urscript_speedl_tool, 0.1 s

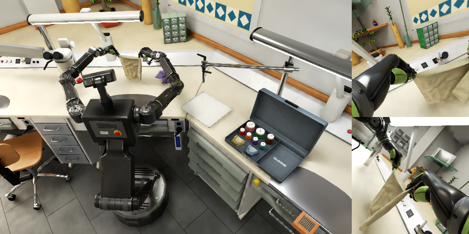R -340 985 1649, -52 72 45, -59 -69 42, 0, tips 13 60 117, 23 52 124, 4 42 118, -10 43 56, -22 42 51. L -538 981 1697, 45 85 28, -16 38 -91, 0, tips 17 -46 125, 26 -50 126, 6 -47 125, -10 -43 56, -22 -42 51. Base. Camera 1235, -4 71 70, 100 6 0

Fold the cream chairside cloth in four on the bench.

speedl(in_tool([0.134, -0.031, -0.042, 0.30, 0.13, -0.46]), a=5) # right
rq_move(255) # right
set_thumb([0.000, 0.000, 0.000]) # right
set_index([0.000, 0.000, 0.000]) # right
set_middle([0.000, 0.000, 0.000]) # right
set_ring([0.000, 0.000, 0.000]) # right
set_little([0.000, 0.000, 0.000]) # right
speedl(in_tool([0.025, 0.000, 0.009, -0.29, -0.16, 0.39]), a=5) # left
rq_move(255) # left
set_thumb([0.000, 0.000, 0.000]) # left
set_index([0.000, 0.000, 0.000]) # left
set_middle([0.000, 0.000, 0.000]) # left
set_ring([0.000, 0.000, 0.000]) # left
set_little([0.000, 0.000, 0.000]) # left
set_base([0.000, 0.000, 0.00])
